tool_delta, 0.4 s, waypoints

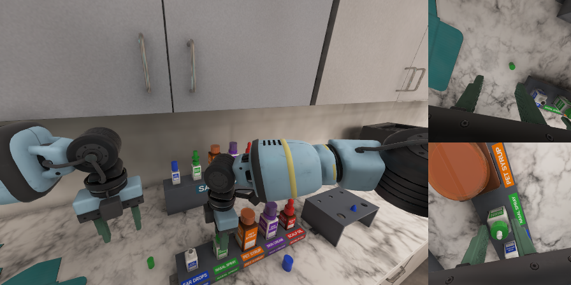R 19 386 285, 0 100 -1, 25 -1 -97, 38. L -215 310 247, 0 100 1, 87 0 49, 52. Base. Camera 473, 0 34 94, 100 0 0

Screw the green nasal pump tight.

R500498500500500400500 L500501500500500500500 B500500500
